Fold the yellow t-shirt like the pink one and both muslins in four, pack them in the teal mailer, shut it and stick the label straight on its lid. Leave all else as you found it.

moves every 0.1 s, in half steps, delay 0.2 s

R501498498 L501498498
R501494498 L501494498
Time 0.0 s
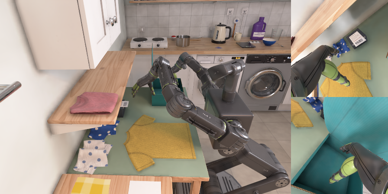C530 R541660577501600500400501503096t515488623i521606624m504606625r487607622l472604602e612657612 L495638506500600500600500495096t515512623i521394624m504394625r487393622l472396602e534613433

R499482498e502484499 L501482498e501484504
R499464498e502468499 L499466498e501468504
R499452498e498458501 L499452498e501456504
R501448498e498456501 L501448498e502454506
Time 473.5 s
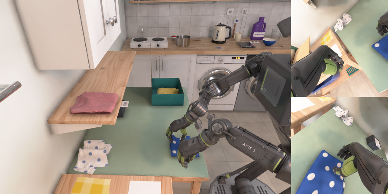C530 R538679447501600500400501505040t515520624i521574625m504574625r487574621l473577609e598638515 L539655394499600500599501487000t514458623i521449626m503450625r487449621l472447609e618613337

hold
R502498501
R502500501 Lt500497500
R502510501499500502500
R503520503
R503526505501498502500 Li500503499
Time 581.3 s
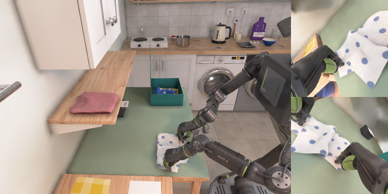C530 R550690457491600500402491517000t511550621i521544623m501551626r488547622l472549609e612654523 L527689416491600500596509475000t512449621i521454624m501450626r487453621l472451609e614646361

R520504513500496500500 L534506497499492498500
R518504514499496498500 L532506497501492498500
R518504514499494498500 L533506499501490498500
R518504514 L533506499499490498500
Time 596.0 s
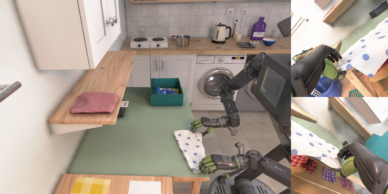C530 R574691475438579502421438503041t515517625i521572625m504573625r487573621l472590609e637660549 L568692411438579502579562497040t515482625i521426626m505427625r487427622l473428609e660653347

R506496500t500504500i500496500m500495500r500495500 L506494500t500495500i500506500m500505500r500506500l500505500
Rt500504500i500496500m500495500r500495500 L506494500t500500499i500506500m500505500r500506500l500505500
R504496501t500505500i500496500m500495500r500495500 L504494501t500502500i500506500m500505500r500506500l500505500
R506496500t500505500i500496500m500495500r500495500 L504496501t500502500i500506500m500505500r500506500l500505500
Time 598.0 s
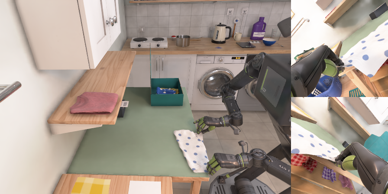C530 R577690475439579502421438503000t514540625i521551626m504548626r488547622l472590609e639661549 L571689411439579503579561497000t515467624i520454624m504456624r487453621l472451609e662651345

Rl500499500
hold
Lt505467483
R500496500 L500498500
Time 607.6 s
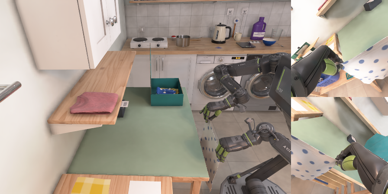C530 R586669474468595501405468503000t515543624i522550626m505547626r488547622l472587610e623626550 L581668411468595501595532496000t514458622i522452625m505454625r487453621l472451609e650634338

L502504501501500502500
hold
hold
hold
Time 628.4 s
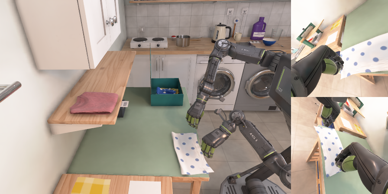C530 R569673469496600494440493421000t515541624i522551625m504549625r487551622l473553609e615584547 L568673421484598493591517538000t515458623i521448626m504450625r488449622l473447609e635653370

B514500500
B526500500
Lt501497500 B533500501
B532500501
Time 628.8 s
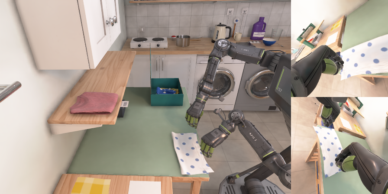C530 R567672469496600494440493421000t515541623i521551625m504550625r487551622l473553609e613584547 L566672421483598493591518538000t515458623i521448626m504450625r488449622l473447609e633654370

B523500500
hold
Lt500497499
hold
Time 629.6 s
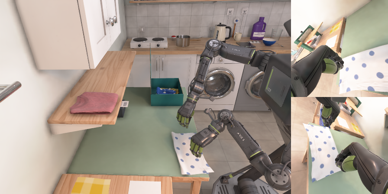C530 R555673469496600494440493421000t515541623i521551625m504550625r487551622l473553609e601584548 L555672422484598493591518538000t515457624i521448626m504450625r488449622l473447609e621654370

hold
hold
hold
R502518499 L502516499
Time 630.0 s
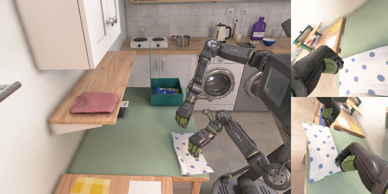C530 R554673469496600494440493421000t515541623i521551625m504550625r487551622l473553609e600584547 L553673422484599493591517538000t515457624i521448626m504450625r488449622l473447609e620653371

R500538500 L502536499
R502546501 L502542501499500498500
R502542501t501503500 L504542501
R503542503 L504540501502500499500
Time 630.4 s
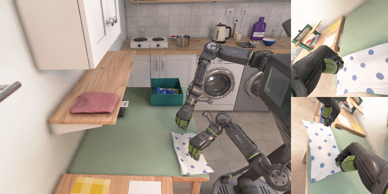C530 R554679469496600494440493420000t514541623i521551625m504550625r487551622l473553609e600588547 L554678422484599493591517538000t515457624i521448626m504450625r488449622l473447609e622655370

R504538501501500502500 L506538500t500498499
R502524501t501502499 L504522499
hold
R502498499 L500498500500500500500
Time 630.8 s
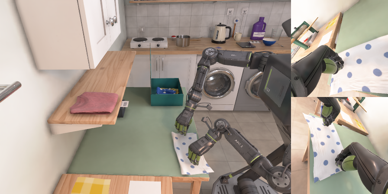C530 R554687470496600495440493420000t515542624i521552626m504550625r487551622l473553609e599597547 L554687422485599494591516538000t515458624i521448626m504450625r488449622l473447609e625657370

hold
hold
R502500499 L502498499
R502502499 L502500499
R502502499 L502502499
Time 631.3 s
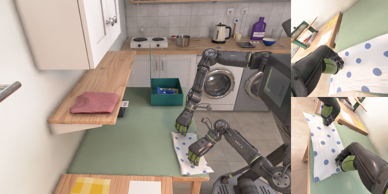C530 R554688470496600494440493420000t515541624i521551625m504550625r487551622l473553609e599598548 L554687422485599494591516538000t515458624i521448626m504450625r488449622l473447609e626657370

R502502499 L502502499
R502502499 L502502499
R502502499 L502502499
R502502499 L502502499
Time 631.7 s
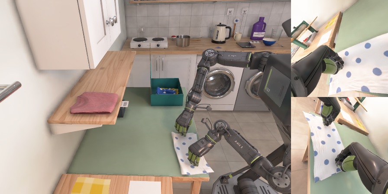C530 R554689470496600494440493420000t515541624i521551625m504550625r487551622l473553609e599599547 L554688422485599494591516538000t515458624i521448626m504450625r488449622l473447609e626657370

L500502500
R502502499 L500502500
R502502499
R504502499 L502502499t500497499
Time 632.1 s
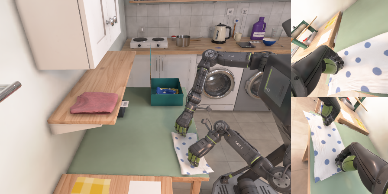C530 R554689469496600494440493420000t515541624i521551625m504550625r487551622l473553609e599600547 L554689422485599494591516538000t515458624i521448626m504450625r488449622l473447609e626657370

R504502499 L502502499
hold
hold
hold
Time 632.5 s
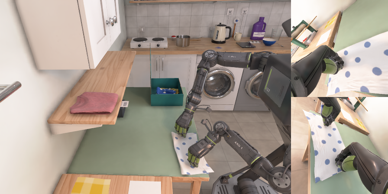C530 R554690469496600494440493420000t515541624i521551625m504550625r487551622l473553609e599600547 L554689422485599494591516538000t515458624i521448626m504450625r488449622l473447609e627658370

hold
R502502499 L500500500
L500502500
R502502499 L502504499i499504499m500501500r500502500l500501500
R502502499t501503499 L502504499t502484494i499511496m500504498r500504500l500504500
R502504499 L502504499t504471486i498518492m500508496
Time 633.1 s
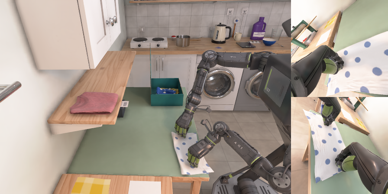C530 R554691469496600494440493420000t515541624i521551625m504550625r487551622l473553609e599601547 L553690422485599494591516538000t515458624i521448626m504450625r488449622l473447609e627658371

R500504500i500495499m500498500r500496500l500497500 Lt506465480i498521489m501510495
Rt502516494i499488496m500494498l500496500 Lt506468481
R502504501t504529486i498481492m500491496
Rt506535480i497478489m501490494
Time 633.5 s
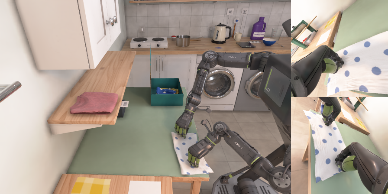C530 R554692469496600494440493420000t515542623i521551626m504550625r487550622l473552609e599601547 L553690422485599494591516538000t514452622i522449626m505451625r488453622l473451609e627658371

hold
Rt507531481i498479489
Rt507530482m503491495
R502502501500502500500 L500504500
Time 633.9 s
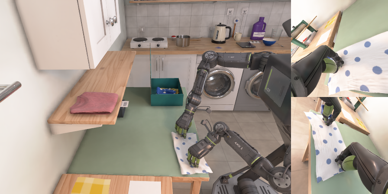C530 R554692469496600494440493420000t513547622i521549625m502547624r487547622l473549609e599602547 L553690422485599494591516538000t516452622i521447626m508451625r488453622l473451609e627658371

R502504501500508500500 L490502501499506498500
R501504502502512499500 L479502499499514498500
R501504502502516499500 L472502497499516498500
R502504499502516499500 L472500497499516498500
R502504499500516500500 L472500497500516500500
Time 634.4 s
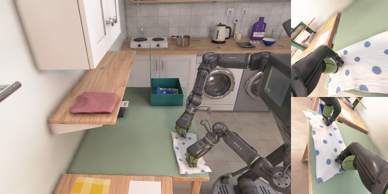C530 R554692469495600494436493423000t513547622i521549625m502547624r487547622l473549609e600605548 L551690422485599494593516533000t516452622i521447626m508451625r488453622l473451609e626657370

R502502499500516500500 L472500497500518500500
R502502499502516499500 L473500499500518500500
R501504498502516499500 L473498501502516499500
R503504497500518500500 L473498501502516499500
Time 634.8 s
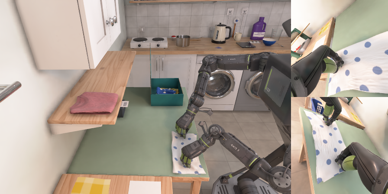C530 R554692468495600495428493431000t513547622i521549625m502547624r487547622l473549609e602610550 L545690422485599496596515522000t516452622i521447626m508451625r488453622l473451609e623654368

R504502499500518500500 L473498501500518500500
R504502499499516498500 L474498503500518500500
R503504497500516500500 L474498505500516500500m497510494
R505502497500516500500 L475498507501516502500
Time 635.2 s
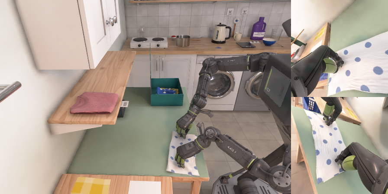C530 R554692468494600496420493441000t513548622i521549625m502547624r487547622l473549609e603614550 L539690422485599498599515509000t516452622i521447626m508451625r488453622l473451609e621652367

R506502498500516500500 L475498509501518502500
R505504497500516500500 L475500509500518500500i498522489
R505504497500516500500 L475502509500518500500
R507502496499516498500 L476502511500518500500
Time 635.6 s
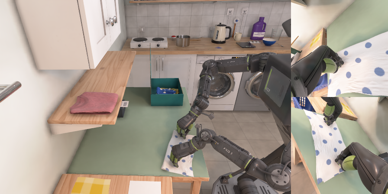C530 R554692467494600496413493450000t513548622i521549625m502547624r487547622l473549609e604617549 L533690424485599500599515496000t513450621i521449625m502452624r488453621l473451609e618649367

R507502496499518498500 L478502510500518500500
R505504497502518499500 L478502512500518500500
R506504498502516499500 L481500513500518500500
R508504498500516500500 L481500513500518500500
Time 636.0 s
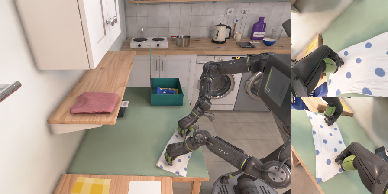C530 R554691466494600497408493461000t513548622i521549625m502547624r487547622l473549609e604620547 L527690426485599502597515483000t513450621i521450625m502452624r488453621l473451609e614647367

R509504495500516500500 L481500513500518500500
R509504495499516498500 L483500515502516499500
R510504497499518498500 L484498517500516500500
R512504497500518500500 L486498518500518500500
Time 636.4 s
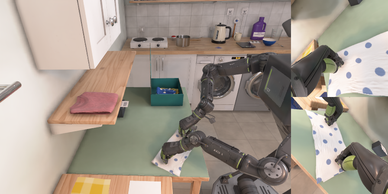C530 R555691465493600498404493473000t513548622i521549625m502547624r487547622l473549609e603623545 L523690429486599504594515470000t513450621i521450625m502452624r488453621l473451609e611644369

R512504497500516500500 L486498518500518500500
R512504497500516500500 L488498518500518500500
R512504497500516500500 L489498520500518500500
R514504496499516498500 L489498522500518500500
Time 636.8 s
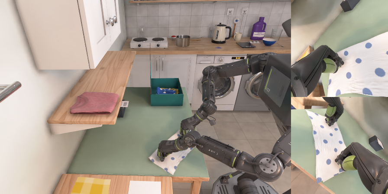C530 R556691465493600499401493485000t513548622i521549625m502547624r487547622l473549609e603625542 L519689432486599506589515458000t513450621i521450625m502452624r488453621l473451609e607641372

R512504497501518498500 L489498522500518500500
R512504497502518499500 L493500521500516500500
R514504496500516500500 L494500522500516500500
R516504498499516498500 L496500522500518500500
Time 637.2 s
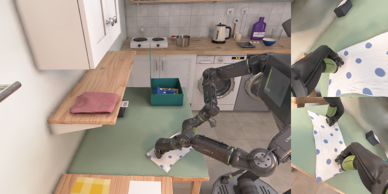C530 R558691464493600500400493497000t513548622i521549625m502547624r487547622l473549609e603628539 L516689437488599508583515446000t513450621i521450625m502452624r488453621l473451609e603638375

R514504498499516498500 L498500523500518500500
R514504496500516500500 L498500523500518500500
R514504496500518500500 L498498523500518500500
R516504498499518498500 L500498523500518500500
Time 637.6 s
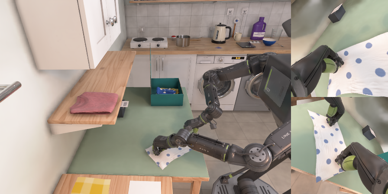C530 R560691463493600501401493509000t513548622i521549625m502547624r487547622l473549609e603630536 L515689442489599509575515436000t513450621i521450625m502452624r488453621l473451609e601637380

R516504498501516498500 L503498526502518499500
R516504498502516499500 L503498526500516500500
R516504498500516500500 L505498526500516500500
R516504498499516498500 L505498526500518500500
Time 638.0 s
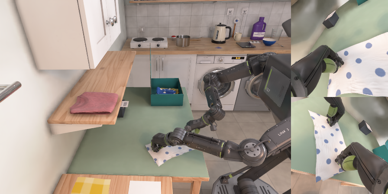C530 R562691462493600501402493521000t513548622i521549625m502547624r487547622l473549609e603633532 L514689447490599511565515426000t513450621i521450625m502452624r488453621l473451609e598636385

R516506498499518498500 L505500526500518500500
R517506495500518500500 L507500527500518500500
R517504495502516499500 L509500527500518500500
R518504497501516498500 L512500528500518500500
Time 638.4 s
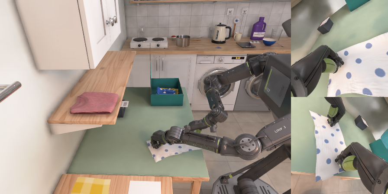C530 R564691462493600502406493533000t513548622i521549625m502547624r487547622l473549609e603635528 L515689453492599512555515418000t513450621i521450625m502452624r488453621l473451609e596635391

R516506498499516498500 L512500528500518500500
R516504498500516500500 L513500525500516500500
R518504497500516500500 L513498524500516500500
L509498516500510500500
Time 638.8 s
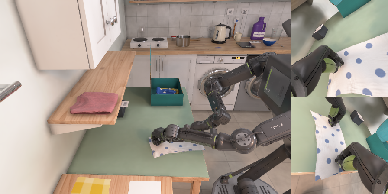C530 R567691461494600503410493544000t513548622i521549625m502547624r487547622l473549609e604637524 L517689458493599514543515411000t513450621i521450625m502452624r488453621l473451609e595633398

R506504500499504498500
hold
hold
hold
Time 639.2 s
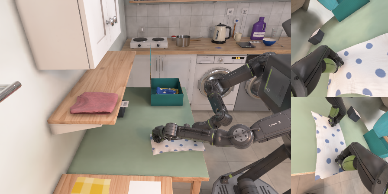C530 R569691460494600503414493551000t513548622i521549625m502547624r487547622l473549609e604639522 L518689462494599514536515408000t513450621i521450625m502452624r488453621l473451609e594632402

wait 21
R506504500 L507500502500502500500
R511504501502502499500 L510500506500504500500
R515504500502504499500 L513500509500506500500
R515502500500506500500 L514500513500506500500
R515504500499506498500 L514500513500506500500
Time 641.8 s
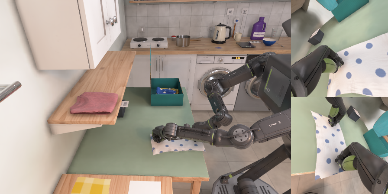C530 R569691460494600504414493551000t513548622i521549625m502547624r487547622l473549609e605639522 L518689462494599514535515408000t513450621i521450625m502452624r488453621l473451609e594632402

R514504498499504498500 L513500511500506500500
R515504500499504498500 L513500511500506500500
R515504500502504499500 L513500511502506499500
R513504501502504499500 L512500507
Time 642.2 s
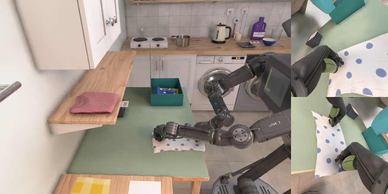C530 R571691460494600504416493555000t513548621i521549625m502547624r487547622l473549609e605640521 L520689465495599514531515406000t513450621i521450625m502452624r488453621l473451609e594632403

L507500502500502500500
hold
hold
hold
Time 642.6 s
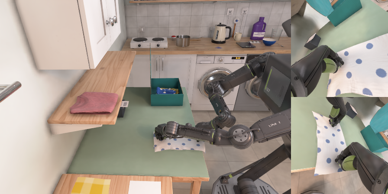C530 R573691460494600504418493557000t513548621i521549625m502547624r487547622l473549609e606641520 L522690466495599515528516405000t513450621i521450625m502452624r488453621l473451609e595633403

hold
hold
R504490501500496500500 L504488499500498500500
R506478500501492502500 L506476498502498499500
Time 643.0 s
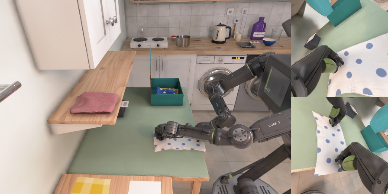C530 R573691460494600504418493557000t513548621i521549625m502547624r487547622l473549609e606641520 L522690466495599515528516405000t513450621i521450625m502452624r488453621l473451609e595633403

R502470501503492503500 L506470498502498499500t507472483
R502472501503494503500 L506470498502498501500
R504482501501496502500 L506480498
R502492501t506522489i498485493m502495497r500504500l500503500 L504492499t505485493i498513495m503504498r500496500l500496500
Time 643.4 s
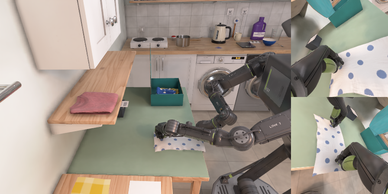C530 R573687460493600505416491553000t513548621i521549625m502547624r487547622l473549609e605640521 L522686466496599516529516406000t513450621i521450625m502452624r488453621l473451609e595633400

Rt504516492i499489495m502497498l500504500 Lt503491496i499509497m502503499
Rt503509495i499493497m501498499 Lt502497498i501507498m501501500
Rt501504497i499495498m501499499 Lt501502500i502505499m500501500
Rt500498499i499498499m500501500 Lt500506500i500502499m500499500
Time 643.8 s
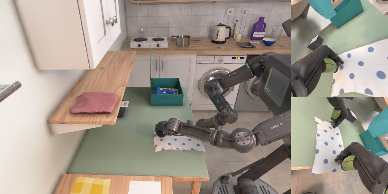C530 R573685460492600505415490551000t513548622i523549625m503548625r487550622l473551609e604639521 L523684466495598516530517406000t513451622i520447626m504451625r488450621l473448609e595633398

R502496499t500496501i499500500
Ri499500500 Lt500502500
Rt500498500i500499500m500501501 Lt500501500i500499500
hold
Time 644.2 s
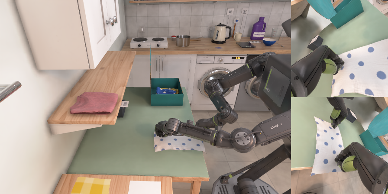C530 R573685460492600505415490551000t514545621i523551626m503549625r487551622l473553609e604639521 L523684466495598517530517406000t514455621i522450626m504451625r488449621l473447609e595633398

Li501498501
hold
R503496503501494502500t500496501i500503501m500504501r500504500l499503501 L509494494502496499500t500504501i502493502m499497501r500497501l499497501
R506490507502484506500t500482503i502518504m499517503r499516502l498515503 L521490480504488501500t499519503i502482504m499486503r499486502l497487503
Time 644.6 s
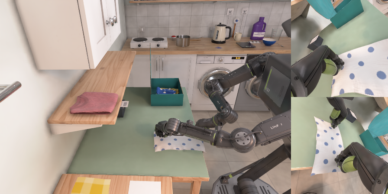C530 R573685460492600505415490551000t513543621i523551626m503550626r487551622l473553609e604639521 L523684466495598516530517406000t513457622i522451625m503450625r488449621l473447609e595633398

R507486511503478510500t500467502i501532502m500532501r500527501l499524503 L529488469505484503500t499535502i501466503m498468502r499469501l498471502
R508486512503476510500t500467500i501533499m501532499r501528500l499529500e494480531 L532488466505484505500t500535500i499466500m500469500r500468499l501473500
R509488512505476509500t501478499i499523497m501519497l501520498e494478533 L533488468507484504500t501522499i499479498m502481498l502478497
R508488512503476510500i498510497m501509498r500511499l502512497 L533488468507484502500i498489497m502490498r501490499l502489497
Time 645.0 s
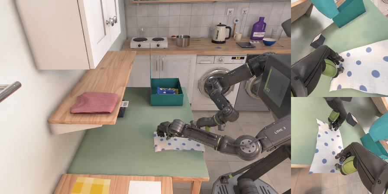C530 R574684461488599505411487543027t513526624i524567629m502568628r487567624l470568612e604637525 L526682462493598518536520409027t512475624i525432629m502433628r487433624l470432612e598637389

R508488512503476510500t501497500i498504498r500507499l502506498 L531486469507484502500t501502500i499492498
R508486512503476510500t500500501 L531488469507484502500i499495497l500497499
R508486512503476510500t501501501i499500499 L531488469507484502500i499501498
R508488512503476510500 L531488469507484504500t501500501
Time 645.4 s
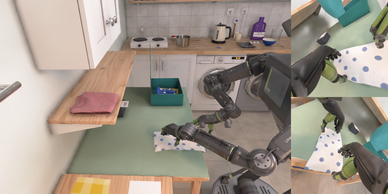C530 R575681464480598504406479525070t514504623i522589626m504588625r488587622l472588609e603633532 L532680455487597522546525415070t513496623i522410628m504412626r488411622l473410609e605641375

R509490512503476510500 L536490474507484504500t501499501
R511494511501478512500e505480534 L545494484505486505500e541512460
R511498511499478513500 L551496490506486507500e545518467
R509498512497478513500 L554498494508486508500e553526473
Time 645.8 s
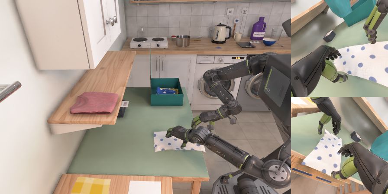C530 R576679466472596502404472507069t515505624i521588625m504589625r488589622l472591609e604630540 L539678448482595525556531423070t514496624i521411626m504411626r488411622l472409609e614644364

R509500512497478513500 L555500496508484508500e559532480
R509498512499478513500 L555498496508484508500
R511498511499478513500 L555498496508486508500
R511500511498478515500 L555500496508486508500
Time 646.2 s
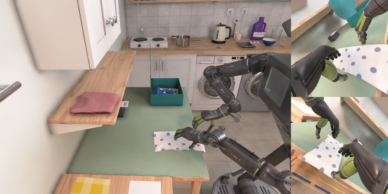C530 R578679468463593495407463492069t515505624i521589625m504589625r488589622l472591609e606627547 L549678446473592528562539432069t515495625i521411626m504411626r488411622l472409609e626649358

R509500510498478515500 L555500496508486508500
R509500510499478513500 L555498496508486506500
R511502509499478513500e517486531 L552502500506486509500
R512508507497482511500e515492525 L550512509507488511500
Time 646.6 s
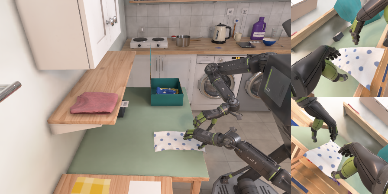C530 R579679470455588487414453478069t515505624i521589625m504589625r488589622l472591609e610625555 L561678445465588531566547442069t515495625i521411626m504411626r488411622l472409609e641657357

R510510506495484512500e516498521 L548516518507490511500
R509512504493486512500 L549516520507488511500
R509516504494488510500 L543520520507490511500
R507522502496490509500 L531528516504492507500
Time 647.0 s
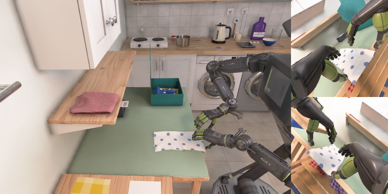C530 R581680472450584479423445467069t515505624i521589625m504589625r488589622l472591609e614623560 L571680447456584532568554451069t515495625i521411626m504411626r488411622l472409609e658664362

R502532501498492507500e522528506 L518538512503496505500
R498542501499498504500e523536500 L506544507
R496534499499500502500e513528494 L499538504501500502500
R499516496 L499518502501500502500
